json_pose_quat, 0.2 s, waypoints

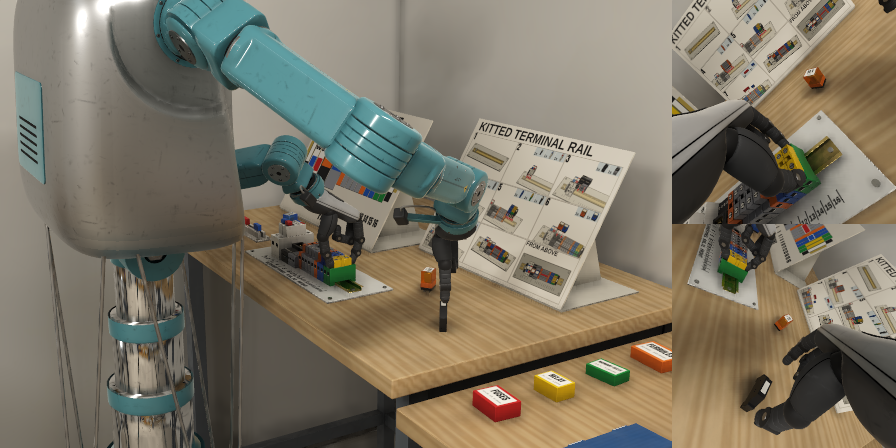R 417 -276 892, 0 -1 -100, 60 80 0, 46, tips 15 5 124, 15 89 125, 7 43 74. L 369 -18 874, 1 0 -100, -100 -2 -1, 19, tips 16 -24 124, 16 -70 125, 7 -45 63. Base. Camera -446 -1428 1402, 48 84 -27, 87 -50 0
{"right": {"position": [0.417, -0.276, 0.892], "rotation": [0.002, 0.314, 0.949, -0.002], "gripper": 0.046, "thumb": [0.015, 0.005, 0.124], "index": [0.015, 0.089, 0.125], "middle": [0.007, 0.043, 0.074]}, "left": {"position": [0.369, -0.018, 0.874], "rotation": [0.005, -0.713, 0.701, -0.002], "gripper": 0.019, "thumb": [0.016, -0.024, 0.124], "index": [0.016, -0.070, 0.125], "middle": [0.007, -0.045, 0.063]}, "base": [0.000, 0.000, 0.000]}

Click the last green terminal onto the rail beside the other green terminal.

{"right": {"position": [0.419, -0.276, 0.878], "rotation": [-0.003, 0.310, 0.951, -0.002], "gripper": 0.035, "thumb": [0.015, 0.016, 0.124], "index": [0.015, 0.079, 0.125], "middle": [0.007, 0.043, 0.072]}, "left": {"position": [0.369, -0.018, 0.872], "rotation": [0.004, -0.714, 0.700, 0.011], "gripper": 0.005, "thumb": [0.016, -0.023, 0.124], "index": [0.016, -0.069, 0.125]}}
